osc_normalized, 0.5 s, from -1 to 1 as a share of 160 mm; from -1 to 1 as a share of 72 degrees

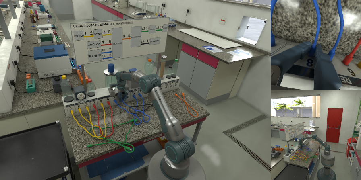R 701 146 56, 4 0 -100, -11 99 0, 16. Base. Camera -457 470 962, 78 -30 -55, -33 -94 4

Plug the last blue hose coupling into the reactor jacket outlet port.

[-0.020, 0.000, -0.005, 0.000, 0.000, 0.000, 0.41, 0.002, 0.000, 0.000]
